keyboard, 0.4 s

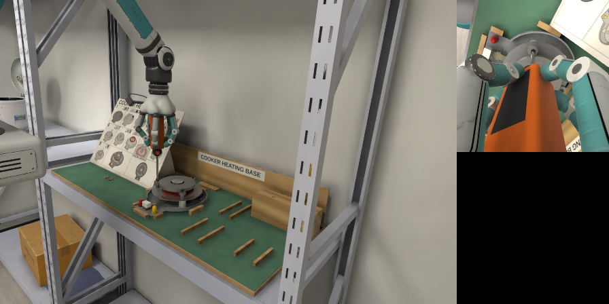R -207 247 921, -1 100 -2, 92 2 38, 41, tips 0 -28 146, 25 -9 146, 15 24 145, -20 21 145, -26 -12 146. Base. Camera 451, 2 28 96, 100 -6 0

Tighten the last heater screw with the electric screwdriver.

> e5 x15 index 1 -1 2 ring 1 0 0
